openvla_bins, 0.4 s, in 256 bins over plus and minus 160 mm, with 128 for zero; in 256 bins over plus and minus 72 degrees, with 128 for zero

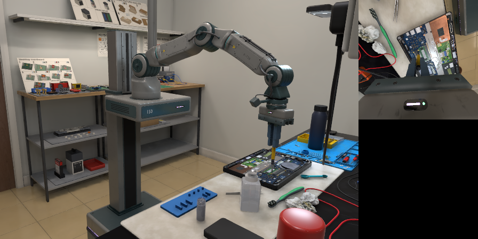R 317 79 925, -1 98 22, -46 -19 87, 10. Base. Camera 409, 2 -97 -23

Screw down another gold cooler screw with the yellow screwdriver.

128 127 131 127 208 146 0 128 128 128
